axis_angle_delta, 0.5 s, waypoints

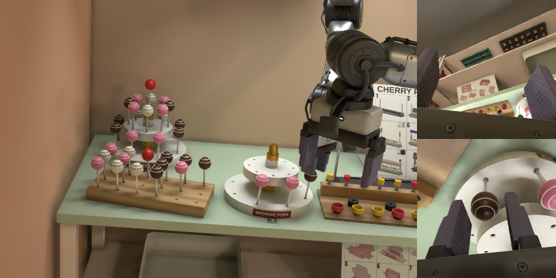R 26 -186 122, 5 -2 -100, 99 -13 5, 39. L 561 101 366, 0 0 -100, 0 -100 0, 94. Base. Camera 1417 456 724, -77 -54 -34, -60 80 8

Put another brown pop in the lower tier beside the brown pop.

right position: 3.7 -6.3 6.5; rotation: 0.51 0.12 0.85 7.8
left position: 0.0 0.0 0.0
